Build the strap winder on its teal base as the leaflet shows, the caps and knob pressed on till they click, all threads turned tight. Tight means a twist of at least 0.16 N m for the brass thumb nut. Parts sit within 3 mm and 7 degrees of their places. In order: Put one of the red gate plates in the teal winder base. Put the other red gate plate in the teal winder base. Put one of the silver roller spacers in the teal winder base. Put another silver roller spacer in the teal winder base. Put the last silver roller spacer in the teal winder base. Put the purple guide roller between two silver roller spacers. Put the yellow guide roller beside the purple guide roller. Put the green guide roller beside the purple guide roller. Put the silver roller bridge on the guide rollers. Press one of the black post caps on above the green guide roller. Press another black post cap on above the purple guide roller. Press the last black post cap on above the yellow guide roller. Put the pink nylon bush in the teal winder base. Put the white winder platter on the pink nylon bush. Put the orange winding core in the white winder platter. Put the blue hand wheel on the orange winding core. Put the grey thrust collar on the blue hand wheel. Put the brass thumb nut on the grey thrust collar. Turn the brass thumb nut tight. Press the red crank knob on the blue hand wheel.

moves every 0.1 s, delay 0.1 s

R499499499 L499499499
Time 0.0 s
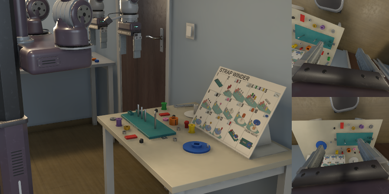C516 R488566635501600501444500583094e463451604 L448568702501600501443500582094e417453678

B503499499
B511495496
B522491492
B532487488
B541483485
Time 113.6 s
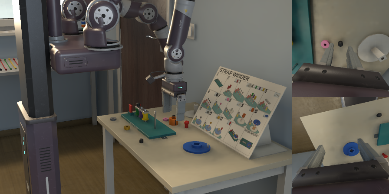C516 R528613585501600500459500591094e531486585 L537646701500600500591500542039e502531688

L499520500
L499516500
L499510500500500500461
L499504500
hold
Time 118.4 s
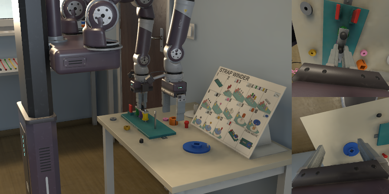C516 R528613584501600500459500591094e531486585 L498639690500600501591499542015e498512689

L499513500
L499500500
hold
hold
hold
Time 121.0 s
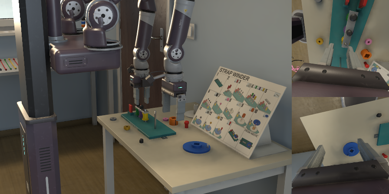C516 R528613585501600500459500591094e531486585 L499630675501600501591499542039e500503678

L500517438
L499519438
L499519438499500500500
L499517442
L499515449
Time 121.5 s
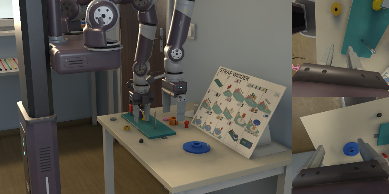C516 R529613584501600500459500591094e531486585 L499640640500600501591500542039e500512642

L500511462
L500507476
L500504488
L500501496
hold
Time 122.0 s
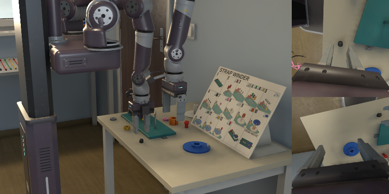C516 R529613585501600500459500591094e531486585 L499644625500600500591500542039e495518626

hold
hold
hold
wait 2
L499499501
hold
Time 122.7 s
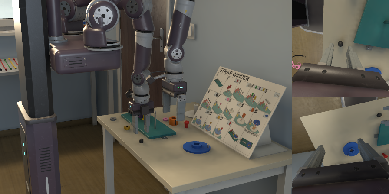C516 R529613584501600500459500591094e531486585 L499644625500600500591500542039e495518626

hold
L500506500
L500514499
L500519499
L499520500
L499516501
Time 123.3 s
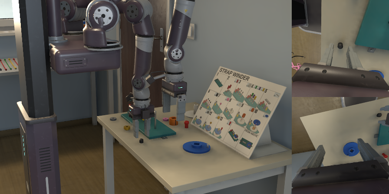C516 R529613584501600500459500591094e531486585 L499650625500600500591500542039e495523626

L499509501500500500461
L499504501
hold
hold
L498499500
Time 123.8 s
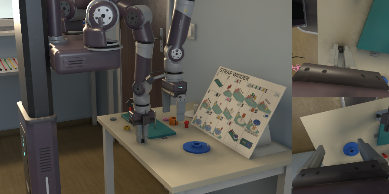C516 R528613584501600500459500591094e531486585 L499655625500600500591500542016e495528627

L498493500
L499484503
L500474513
L501468525
L502468540
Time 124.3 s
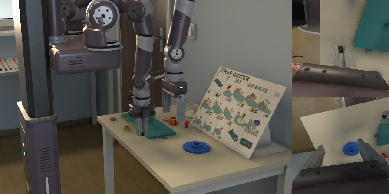C516 R528613584501600500459500591094e531486585 L499646629500600500591500542016e496521628

L502471552
L503475558
L502478560
L502480560
L503483559501500499500
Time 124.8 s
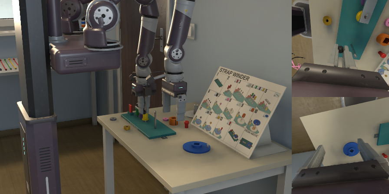C516 R529613585501600500459500591094e531486585 L501632658500600499591500542016e501506655

L502493553
L502503544
L501510527501499500500
L499514511
L500509503
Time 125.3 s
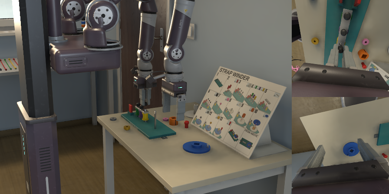C516 R528613585501600500459500591094e531486585 L503632681500600500591500542016e500505679

hold
hold
hold
L499500500
L499502500
L499503499
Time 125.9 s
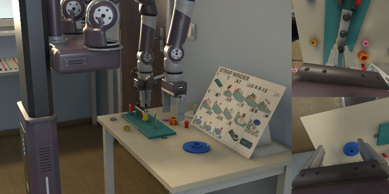C516 R528613585501600500459500591094e531486585 L503634681501600501590499543016e500508680

L499503499
L499503500
L499503500
L499504500
L499505500
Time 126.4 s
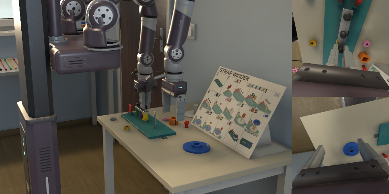C516 R528613585501600500459500591094e531486585 L503636681500600501590499543016e500509680

L499505500
L499504500
L499504500
L499507500
L499509500
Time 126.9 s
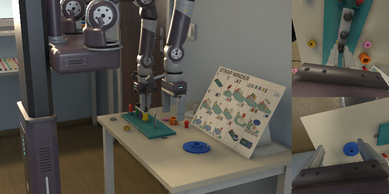C516 R528613584501600500459500591094e531486585 L503638681501600501590499543016e501511680

L499511501
L499513501
L500500501
hold
hold
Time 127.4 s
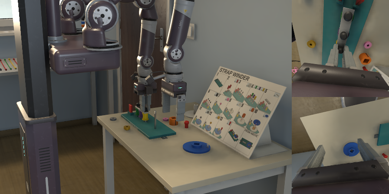C516 R528613584501600500459500591094e531486585 L503639681501600501590499543016e501512680

hold
hold
hold
L499497500
hold
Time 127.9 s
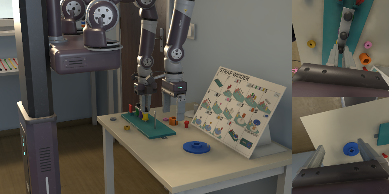C516 R528613584501600500459500591094e531486585 L503639681500600500590500543016e501512680

hold
hold
L499499500
hold
R499500500
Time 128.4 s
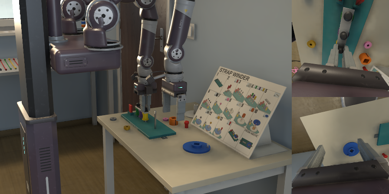C516 R528613585501600500459500591094e531486585 L503639681501600501590499543016e501512680

hold
hold
hold
hold
hold
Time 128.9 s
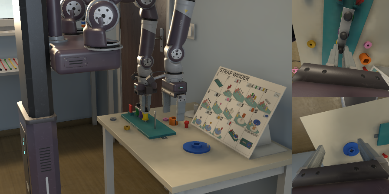C516 R528613584501600500459500591094e531486585 L503639681501600501590499543016e501512680

L499499500500500500510
hold
hold
hold
L499498500
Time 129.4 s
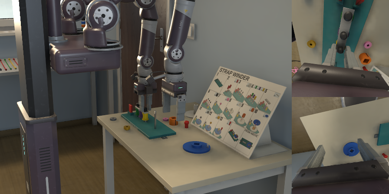C516 R528613584501600500459500591094e531486585 L503639681501600501590499543026e501512680

L500490501
L500485501
Re499500500 L500489500e503490501
hold
hold
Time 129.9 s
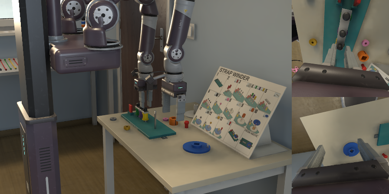C516 R528613584501600500459500591094e531486585 L503634681501600501590499543026e501507680

hold
hold
hold
L503496503500500500524
L516487509
L524484512499501500500
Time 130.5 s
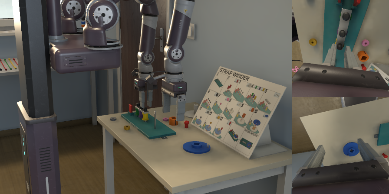C516 R528613584501600500459500591094e531486585 L504634681501600501590499543028e501507680

L522492511
L517501510501500500500
L515504509
L515504509500500500500
L515504508
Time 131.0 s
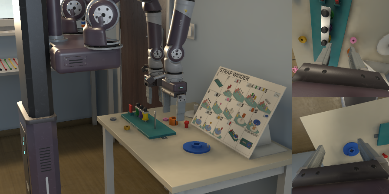C516 R528613585501600500459500591094e531486585 L515631687500600501591500542050e501506682

L515505508
L518516510
L520527511
L514526507
L506519503e506520503
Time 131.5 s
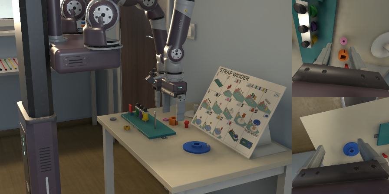C516 R528613584501600500459500591094e531486585 L525639692499600500591501542050e503516685

L500510501
hold
hold
L499499500500501500500
hold
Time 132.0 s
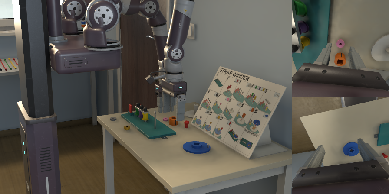C516 R528613584501600500459500591094e531486585 L527644693500600500591500542050e504522686

hold
L500506499
L500513499
L499519500
L499520500
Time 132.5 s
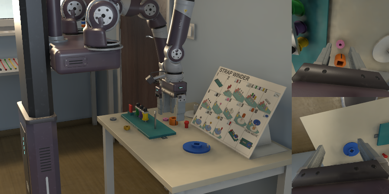C516 R528613584501600500459500591094e531486585 L527647693499600500591500541050e504525685

L499516500500499499500
L499509500500499499460
L498504500500500500460
L499500500500500500460
L499499500500500499490
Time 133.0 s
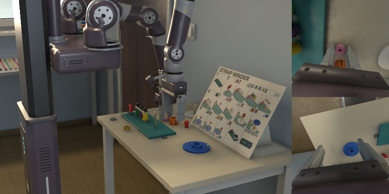C516 R528613585501600500459500591094e531486585 L527655693500600500591500542026e503532685

L499498500500500499490
L500492500500500500490
L499484498
L495475489
L492467479
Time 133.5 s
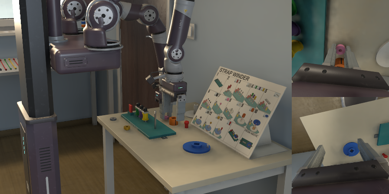C516 R528613585501600500459500591094e531486585 L527652693500600500591500542026e504529685

L487463467
L483463458
L482465453500500500500
L482469452
L482476455500500501500
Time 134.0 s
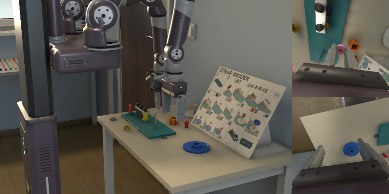C516 R528613584501600500459500591094e531486585 L520633674501600501591498542026e506507672

L484485462
L489499475
L494509489
L497508497
Le494504498
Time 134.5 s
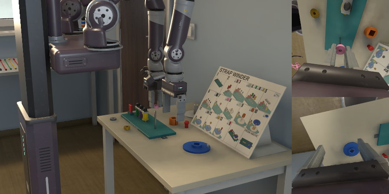C516 R529613584501600500459500591094e531486585 L514629657500600500591500542026e505502657

Le493501499
Le493501499
L499499500
Le493501500
hold
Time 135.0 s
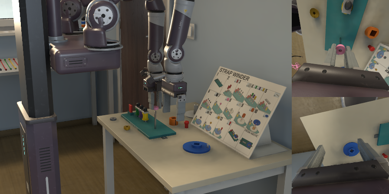C516 R528613584501600500459500591094e531486585 L514629657500600500591500542026e505502657

hold
L499500500
L499501500
L499503500
L499503500
L499503500
L499504500
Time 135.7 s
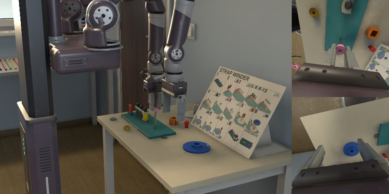C516 R529613584501600500459500591094e531486585 L514630657500600500591500542026e505504657

L499504500
L499504501
L499504501
L499504500
L499504500
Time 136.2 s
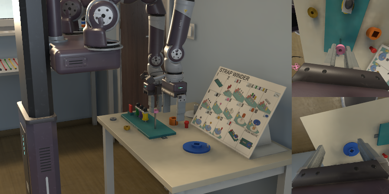C516 R528613584501600500459500591094e531486585 L514633657500600500591500542026e506506657

L499505501
L499503501
L499501500
hold
hold
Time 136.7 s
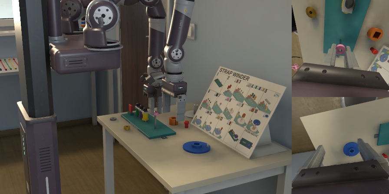C516 R528613584501600500459500591094e531486585 L514635657501600500591499542026e506508657

hold
L499504501
L499510501
L499516500
L499522500
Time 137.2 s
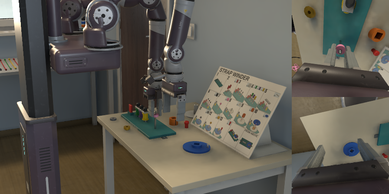C516 R528613584501600500459500591094e531486585 L514639657500600500591500542026e507513657

L499525501
L499524501
L499518501
L499512501
L499506500
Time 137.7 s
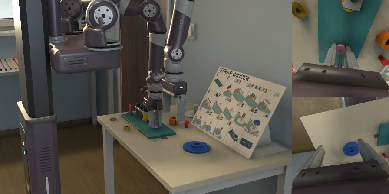C516 R529613584501600500459500591094e531486585 L514650657500600500591500542026e507523657

L500503500500500499511
hold
hold
hold
R499499502500500500460 L499498501
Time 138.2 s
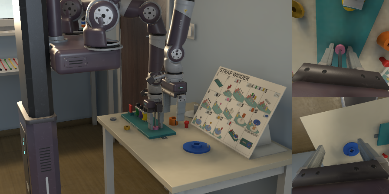C516 R528613584501600500459500591094e531486585 L514652657501600501591499542037e507525657

R499501508500501500460 L499491501
R499503517500502500466 L499482500
R500507531500504500500 L499468500
R501510544500506500500 L498456501
R501512554500509500500 L494447506500499501500
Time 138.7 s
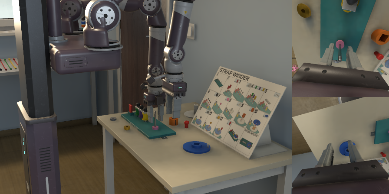C516 R529616595500600500463500593042e530488593 L514641657502600501591498542037e507517657

R501514560500511499500 L488445512500498501500
R501514561500512499500 L477457526500496501500
R502513559500513500500 L467472537500495501500
R502510547501510500500 L470485533500496501500
R503506533501507500500 L478493523500497501500
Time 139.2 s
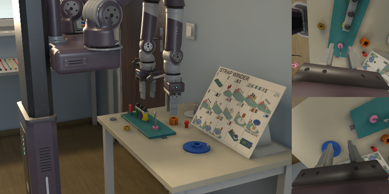C516 R530624626500600500483500599042e524496620 L504619669501600500588499547037e502493667

R504503525501506500500 L483496517501497500500
R503503522500505499500 L484496515501497500500
R501504522500505499500 L484496516500498501500
R500506527500506500500 L481496521500498501500
R501510543500509500500 L471493533500496500500
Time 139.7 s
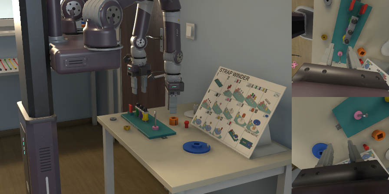C516 R531627642500600500495500600042e519502631 L493617681500600500586500552037e497490682

R502514557500512499500 L463491542500494500500
R502515563500513499500 L463492542500495500500
R502514562501512500500e487535523 L468493535501496501500e482497526
R502513555501509500500 L478494524e479495528
R501512545501507500500 L486496514500499500500
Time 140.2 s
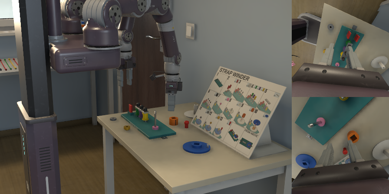C516 R533635672500600498516502599042e513515641 L477613700500600501581500558037e486487703

R501508532502504500500 L493498505
R501504519502502500500
R501501508 L500499499
hold
hold
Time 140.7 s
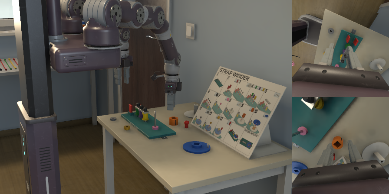C516 R533638684500600500521500598042e508529644 L475613703500600500581500559037e481486708

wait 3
R500500498 L500499498
hold
R500499498 L500499498
hold
hold
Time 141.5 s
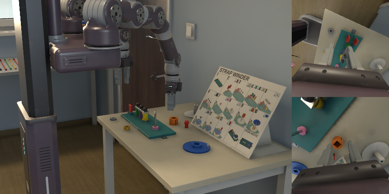C516 R534638684500600500521500598042e508529644 L475613703500600500581500559037e482486708

B502500500
B509503500
B522507500
B535510500
B544513501
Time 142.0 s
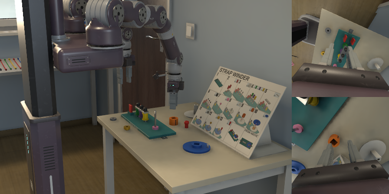C516 R540637689500600500521500598042e515530650 L481612708501600501581499559037e489486714

B550515501
B553515500
B551515500
B546514501
B537511500
